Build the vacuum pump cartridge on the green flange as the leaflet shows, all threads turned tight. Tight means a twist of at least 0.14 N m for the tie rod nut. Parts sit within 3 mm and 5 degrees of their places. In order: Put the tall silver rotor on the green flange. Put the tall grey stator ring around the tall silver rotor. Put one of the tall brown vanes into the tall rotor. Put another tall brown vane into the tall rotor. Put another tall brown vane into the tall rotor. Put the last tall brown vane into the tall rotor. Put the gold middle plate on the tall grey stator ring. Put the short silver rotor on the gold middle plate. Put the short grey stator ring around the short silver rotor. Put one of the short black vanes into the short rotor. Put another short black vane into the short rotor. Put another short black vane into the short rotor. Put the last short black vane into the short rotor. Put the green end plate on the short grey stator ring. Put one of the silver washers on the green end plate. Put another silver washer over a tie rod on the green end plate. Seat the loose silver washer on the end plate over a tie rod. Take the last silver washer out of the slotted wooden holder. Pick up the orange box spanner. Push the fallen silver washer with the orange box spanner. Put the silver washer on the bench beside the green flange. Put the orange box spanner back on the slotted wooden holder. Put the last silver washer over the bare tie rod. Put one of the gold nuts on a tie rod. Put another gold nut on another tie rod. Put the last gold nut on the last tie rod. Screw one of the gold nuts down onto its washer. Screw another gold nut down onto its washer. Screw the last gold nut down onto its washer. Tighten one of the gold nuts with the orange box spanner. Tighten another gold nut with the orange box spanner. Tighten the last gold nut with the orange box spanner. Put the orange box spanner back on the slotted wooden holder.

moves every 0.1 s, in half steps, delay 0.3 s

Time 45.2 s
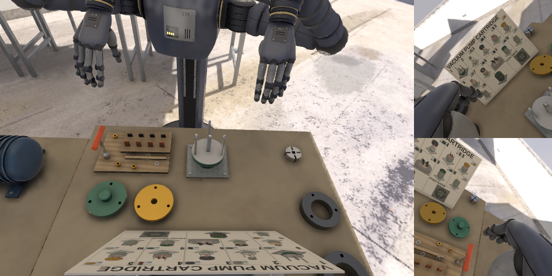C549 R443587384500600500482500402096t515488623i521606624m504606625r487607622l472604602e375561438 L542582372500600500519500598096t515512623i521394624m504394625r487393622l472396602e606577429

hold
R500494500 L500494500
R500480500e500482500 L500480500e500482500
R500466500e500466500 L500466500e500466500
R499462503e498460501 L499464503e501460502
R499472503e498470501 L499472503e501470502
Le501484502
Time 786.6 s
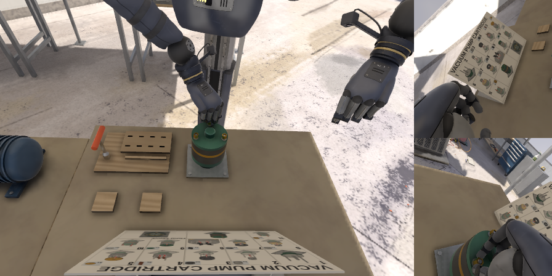C549 R513624379502600498555497417001t515535624i517557625m507544566r490541558l479540553e441523387 L584586347499600499562501578015t517474606i517432608m507456574r490460566l479461559e649526427

R502500499500606500500m500501499r500501499l500501499e523670509
R502500499500594500500e527664525
R501500502499574503500e528620527
R501500502499538503500
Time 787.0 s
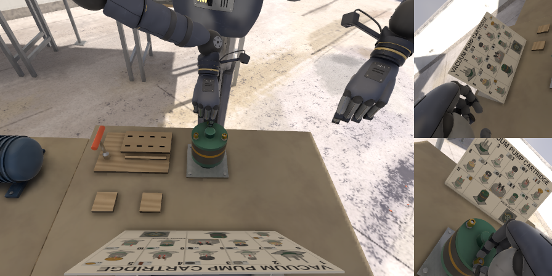C549 R513624379500600497477497403001t515535624i517558625m507544564r490541557l478541551e447552385 L584585347499600499562501578015t517474606i517432608m507456574r490460566l479461559e649526427

hold
hold
Rt503514495i502487495r499501500
R500500500500494500500t501506498i500494498r500501500e493510504
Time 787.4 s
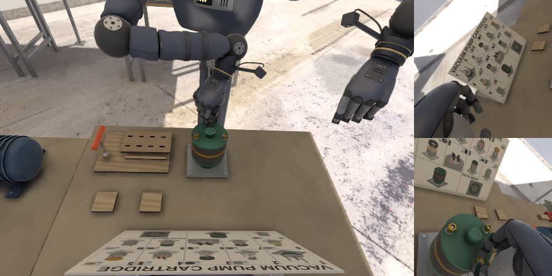C549 R513624379498600498438497421001t515536624i517558625m507545563r490542556l478542551e451567389 L584586347499600500562501578015t517474606i517432608m507456574r490460566l479461559e649526427

R502500499500476500500t500499500i500501500r500499500e481498501
R500500500500458500500t500498500i500502500r500499500
R500500500500432500500t500497500i500503500
R499500498502408499500t500497500
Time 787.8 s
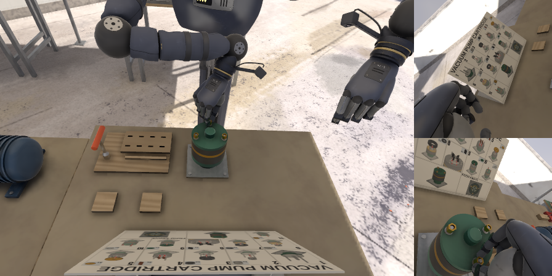C549 R513624379498600497442497419001t516535624i516559625m507545563r490543556l478542551e449567389 L584586347499600500562501578015t517474606i517432608m507456574r490460566l479461559e649526427

R497500499502398499500i500502500
R496498501499396498500i500501500m500500502r500500502l500499501e411430515
R498498501499394498500t500499500
R498498501502396499500l500500501e436420519
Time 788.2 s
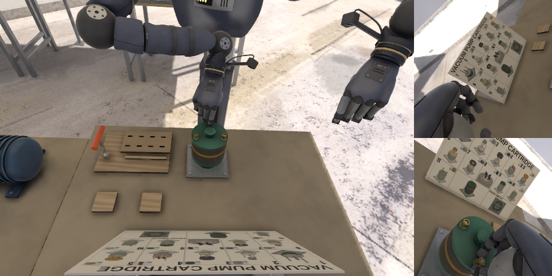C549 R513624379500600497505497400007t516531624i516562626m507545563r490542556l478542551e435557389 L584586347499600499562501578015t517474606i517432608m507456574r490460566l479461559e649526427

R500500500502404499500i499500500m500501503r500500503l500500503
R501500497502410499500m500499506r500500504l501499503e500402500
R502500499502412499500r500499503l501498506e547380487
R501498497501410497500m499500504r500500502l501499504
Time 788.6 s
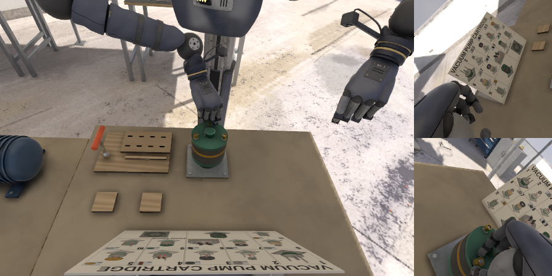C549 R513624379501600498567497426008t516531624i516563626m507545565r490542558l478541552e422540392 L584586347499600499562501578015t517474606i517432608m507456574r490460566l479461559e649526427

R501498497501408497500m499500502r500500502l500500504
R499496496500404500500m500500502r500500502l500500502e624426491
R499496498500400500500m500500502r500500502e590480490
R497500502503396501500m500500502r500500502e549522486
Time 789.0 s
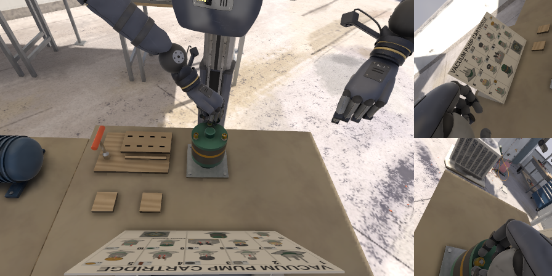C549 R513624379503600499599496485008t516531624i515563626m506544571r490541562l479539558e439515389 L584586347499600500562501578015t517474606i517432608m507456574r490460566l479461559e649525427

R497502502501400502500e529546483
R496502501501414502500r500499501e516554484
R498500501501436502500m500500501r500499501e514544488
R500500500501468502500
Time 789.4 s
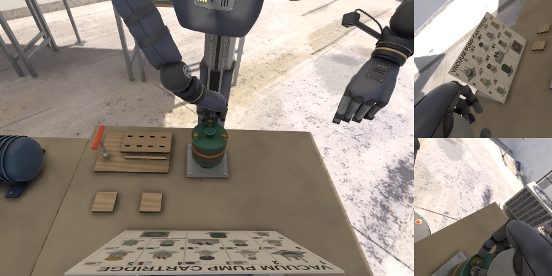C549 R513624379503600502576497565008t516530624i515563626m506544574r490541565l478539559e452517386 L584586347499600499562501578015t517474606i517432608m507456574r490460566l479461559e649526427

hold
hold
hold
R498500501500502500500t499505500i500494500e490506500
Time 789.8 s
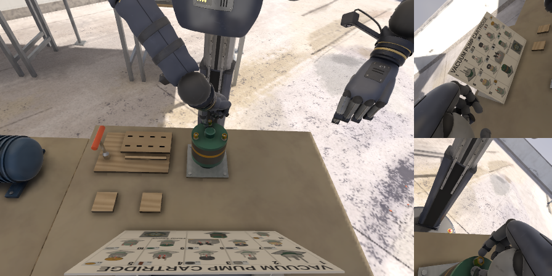C549 R513624379501600503554497584008t516530624i515563626m506544574r490540566l478539559e454522385 L584586346499600499562501578015t517474606i517432608m507456574r490460566l479461559e649526427

R500500500500504500500e483510500
R500500500500504500500t500505500i501494500e486506500
R500500500500508500500i500499499e486506500
R500500500500522500500t501505498i502492497m500500499e463510503
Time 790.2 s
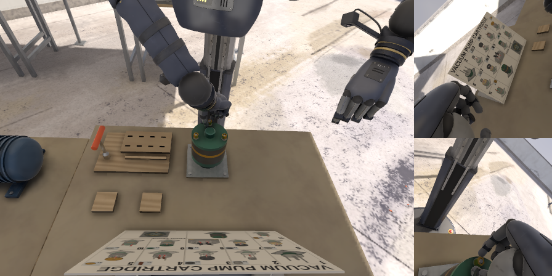C549 R512624379501600503555497584005t515533624i515560626m506544574r490540566l478539559e453524385 L584586347499600499562501578015t517474606i517432608m507456574r490460566l479461559e649526427

R498500501500542500500t501512496i502486495m500500497r500500497l501500498e448508506
R498500501499570498500t502517493i503482493
R500498500499592498500t502517494m500500497r500500497l501501497
R500498500500600500500m500500497r500500497
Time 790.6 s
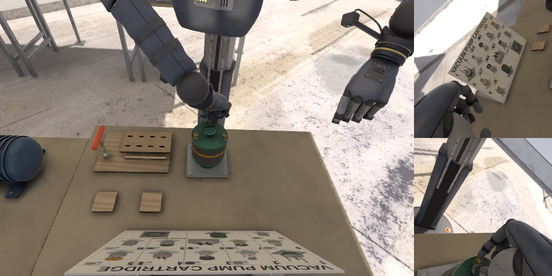C549 R513624379502600503569497572001t515535624i516558625m506544573r490540565l479539559e446525385 L584586347499600500562501578015t517474606i517432608m507456574r490460566l479461559e649526427

R500498500500602500500i503483494m500500497r500500497l500500498
R502498499500604500500m500500497r500500497l500500498
R502498499499604498500
R502498499497604499500t503517494m500500497r500501497l500501498e508502497
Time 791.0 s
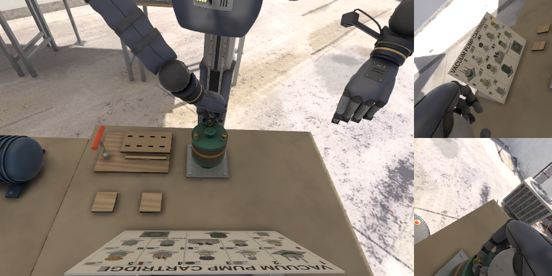C549 R513624379503600501600497508001t514535624i516557625m506544569r490540561l479540556e437518389 L584586347499600499562501578015t517474606i517432608m507456574r490460566l479461559e649526427

R502498499498602501500e487546492
R502498499498600501500t504518494i502485494m500500497l500501498e475590488
R500498500498598501500m500500497r499501498l500501498e487616487
R500500500500600500500e503634491
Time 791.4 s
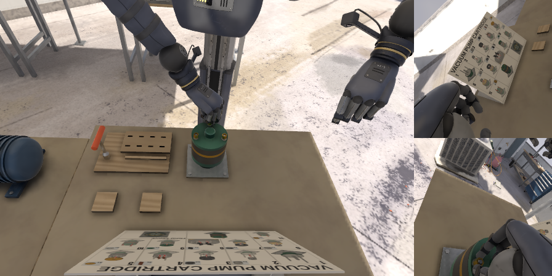C549 R513624379503600498576496435001t514534624i517556625m506544566r490541558l479541553e436520389 L584586347499600499562501578015t517474606i517432608m507456574r490460566l479461559e649526427

R503500501501602502500e527646496
R503498501501604502500t504517494m500501499r500502499
R503500501498602501500
R503500501498592501500
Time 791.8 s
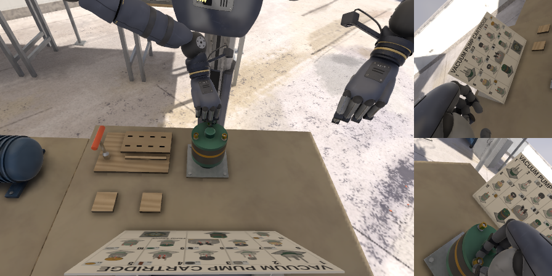C549 R513624379501600497509497400001t514535624i518557626m506544563r490542556l478542551e436547387 L584586346499600500562501578015t517474606i517432608m507456574r490460566l479461559e649525427

R503498501498576501500e552572513
R503498501498546501500
R501498502500516500500
hold
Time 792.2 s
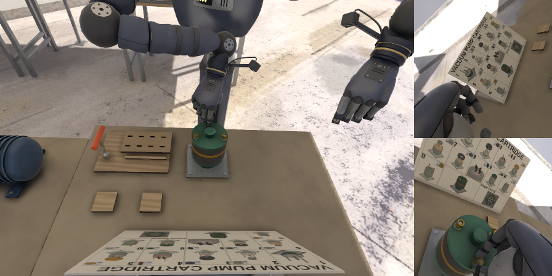C549 R513624379499600497449497414001t515535624i518557626m506545563r490543556l478542551e449565388 L584586346499600500562501578015t517474606i517432608m507456574r490460566l479461559e649526427

hold
R503498501500498500500t503513496i501487495
R503498501500494500500t501505498i500495498e497504502
R501498502500476500500t500499500i500501500
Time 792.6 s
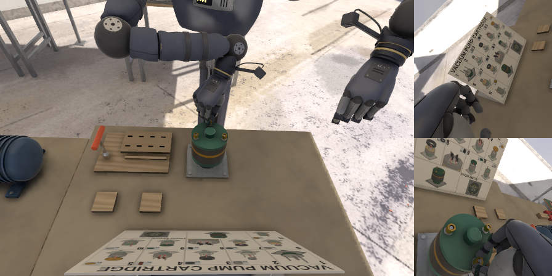C549 R513624379499600497438497421001t515535624i518557626m506545563r490543556l478542551e451568389 L584586346499600500562501578015t517474606i517432608m507456574r490460566l479461559e649526427

R500498500500456500500t500498500i500501500
R500500500500430500500t500496500i500502500
R500500500500406500500t500496500i500503500
R497500499500394500500
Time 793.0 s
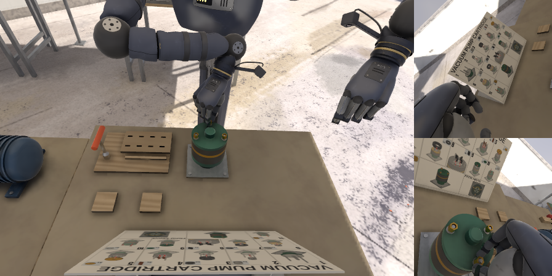C549 R513624379499600497449497414003t515534624i517560626m506545563r490543556l478542551e447565389 L584586346499600500562501578015t517474606i517432608m507456574r490460566l479461559e649526427

R496500501502392499500t500499500i500502499m500499502r500499502l500499501e409428516
R497498499502394499500i499501499m500499506r500498504
R499498498502396499500m500498507r500497505l501498505e436422519
R500498500501402497500i499500500m500499507r500499506l501499504e469412511
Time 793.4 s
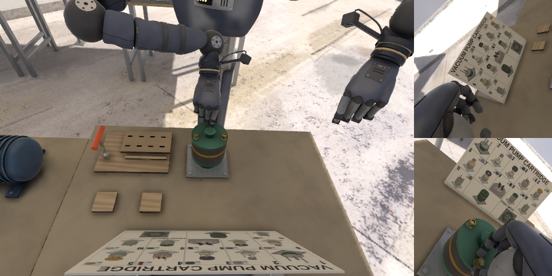C549 R513624379500600497527497404009t515530624i517563626m506545563r490543556l478541551e430552390 L584586347499600500562501578015t517474606i517432608m507456574r490460566l479461559e649526427

R500500500501410497500i499500500m500500505e512392497
R500500500502412499500r500500504l500500502
R501498497500410500500m500500502r500500502
R501498494499408498500m500500502r500500502l500500502e622396487
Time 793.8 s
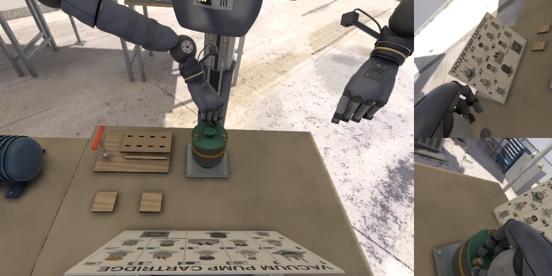C549 R513624379502600498585497448008t515530624i516563625m507543572r490541563l479540556e424532391 L584586347499600499562501578015t517474606i517432608m507456574r490460566l479461559e649526427

R501496494502402499500l500500502e614442490
R500498500503396501500e577492489
R495500503501394502500e542534484
R497502502501396502500l501500501e521558481
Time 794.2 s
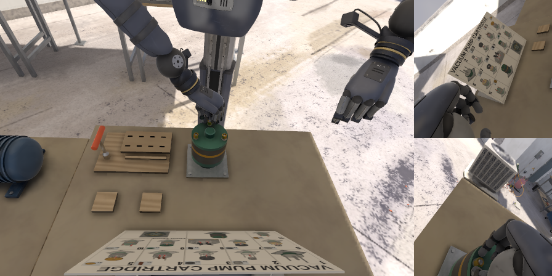C549 R513624379504600499600496507008t515530624i516563625m507543574r490541565l478540558e446512389 L584586347499600500562501578015t517474606i517432608m507456574r490460566l479461559e649526427

R496502501501410502500e515564483
R498500501501432502500e513556487
R501500502501464502500
R501500502500488500500
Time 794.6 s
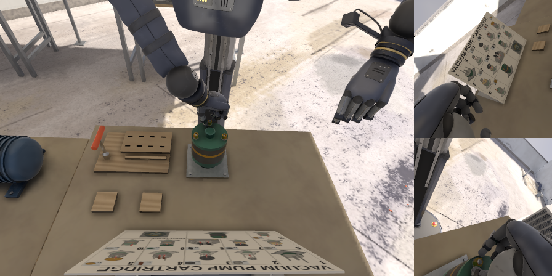C549 R512624379502600502560497580008t515530624i516563625m507543574r490541566l479539559e452522385 L584586346499600499562501578015t517474606i517432608m507456574r490460566l479461559e649526427

hold
hold
hold
R500500500500504500500t500501500i500499500e490506500
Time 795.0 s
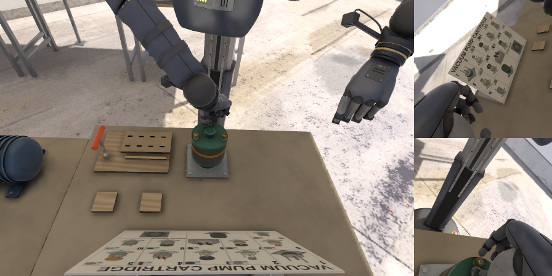C549 R513624379501600503545497589008t515530624i516563625m507543574r490541566l479539559e453526384 L584586347499600499562501578015t517474606i517432608m507456574r490460566l479461559e649526427

Rt500504500i500496500e486508500
R500500500500504500500
R500500500500508500500t500504500i500496500e481512501
R500498500500524500500t500504500i501496500e461518503
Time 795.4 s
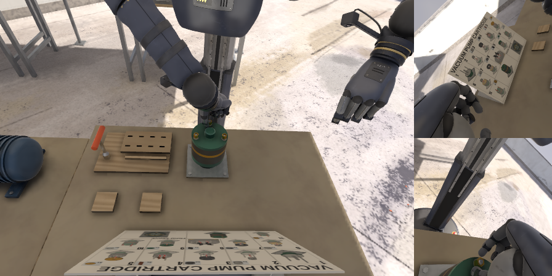C549 R513624379501600503547497588007t515531624i516563625m507543574r490541566l479539559e452527384 L584586346499600500562501578015t517474606i517432608m507456574r490460566l479461559e649526427

R498500501500544500500t500499500i501495500e440520507
R498500501500570500500t500502499i500497499e425508514
R498500501500594500500t501509497i501491497m500500498r500500498l500500499
R499498498499604498500t502517494i502486494m500500497r500500497l500500497
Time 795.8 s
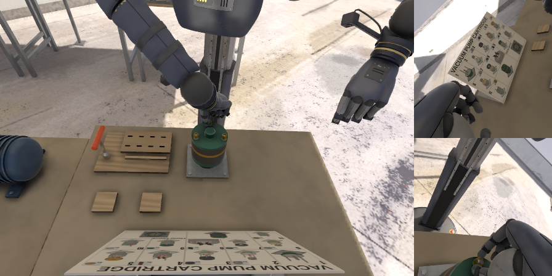C549 R513624379501600502558497581003t515534625i516559626m507543574r490541566l479539559e444530385 L584586346499600500562501578015t517474606i517432608m507456574r490460566l479461559e649526427

R502498499499606498500t503517494i503484493m500500497
R503498501500608500500i503483494m500500497r500500497l501500497
R503498501500608500500i503484494m500500497r500500497
R503496498499606498500t503517494m500500497l500501498e555456499
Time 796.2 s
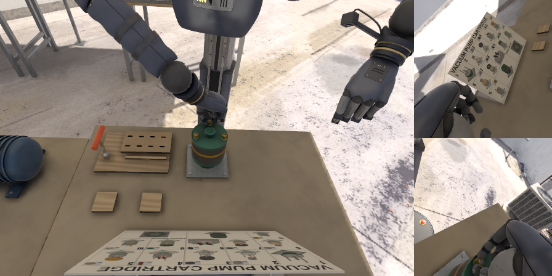C549 R513624379503600501599497515001t515535624i516558625m507544572r490541563l479540557e434522389 L584586347499600499562501578015t517474606i517432608m507456574r490460566l479461559e649526427

R502496499499606498500m500500497r500500497l500500498e529502493
R500498500498606501500i502487494m500500497l500500498e502550484
R500500500499606503500e487598480
R500500500501606502500t504519494m500500497r500501498l500501498e479640483
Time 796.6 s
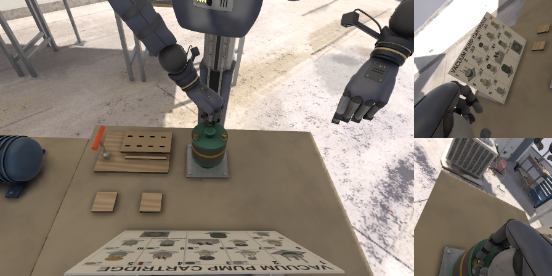C549 R513624379504600499578496438002t514533624i517556625m507544568r490540560l479540554e443513389 L584586347499600500562501578015t517474606i517432608m507456574r490460566l479461559e649526427

R503498501501606502500e494668492
R501500502501606502500e532646498
R501500502499604503500m500501498r499501499l500501499e556620503
R503498501499594503500e550628520
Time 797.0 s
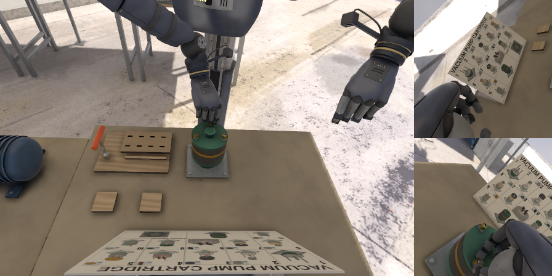C549 R513624379502600497510497401001t515534624i517557625m507544565r490541558l479541552e440541386 L584586346499600500562501578015t517474606i517432608m507456574r490460566l479461559e649526427

R501498502500576500500
R498500501500544500500t503516494i502484494r500501499
hold
R501498502
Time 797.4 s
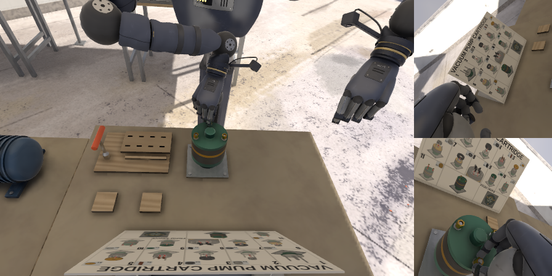C549 R513624379499600498449497414001t515536624i517558625m507545563r490542557l478542551e449566389 L584586346499600499562501578015t517474606i517432608m507456574r490460566l479461559e649526427

R501498502500500500500
Rt502512496i501488496
Rt501504499i501496499
Rt500499500i500501500
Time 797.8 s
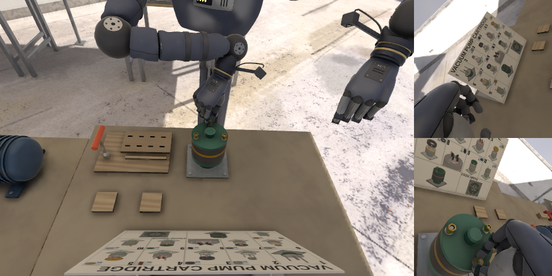C549 R513624379498600497438497421001t516535624i516558625m507545563r490543556l478542551e451567389 L584586346499600500562501578015t517474606i517432608m507456574r490460566l479461559e649526427

Rt500498500i500502500
Rt500497500i500503500
Rt500497500
Rt500497500
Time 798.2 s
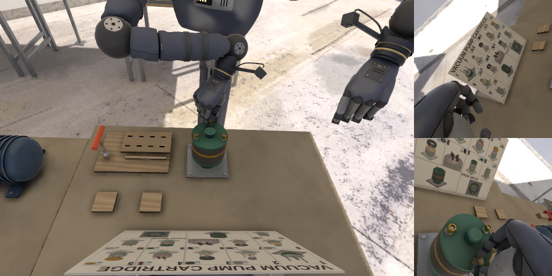C549 R513624379499600497438497421004t516534624i516560626m507545563r490543556l478542551e451567389 L584586347499600500562501578015t517474606i517432608m507456574r490460566l479461559e649526427

Ri500501500m500499505r500498503l500500502
Ri499501500m500499506r500498506l500499503
Ri499501500m500499508r500498506l501498506
Rt499499500i499501500r500500503l500499504
